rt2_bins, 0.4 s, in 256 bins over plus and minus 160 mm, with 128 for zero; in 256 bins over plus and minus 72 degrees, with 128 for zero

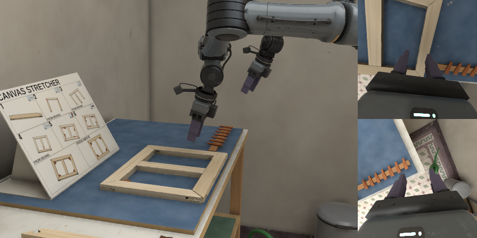R 578 -210 182, 43 3 -90, 8 -100 0, 60. L 534 247 96, 27 4 -96, 34 -94 5, 44. Base. Camera -166 1288 460, 57 -78 -24, -81 -59 1

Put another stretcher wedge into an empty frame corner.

0 128 128 128 128 128 128 93 121 56 125 125 142 128 162 128 128 128
